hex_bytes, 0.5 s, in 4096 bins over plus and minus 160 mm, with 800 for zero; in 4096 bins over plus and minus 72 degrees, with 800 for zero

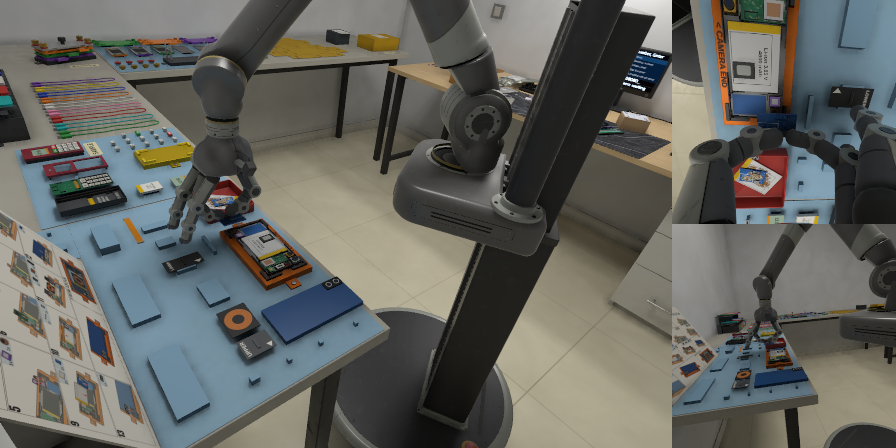R -180 480 702, -1 100 -9, -78 -6 -63, 2, tips 0 -14 158, 30 95 176, 0 12 161, -30 95 176. Base. Camera 534, 6 56 83, 99 -10 0

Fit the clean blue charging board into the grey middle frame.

8C762C8E881C8177FFFFF800800800800800800800800800800800800800800800
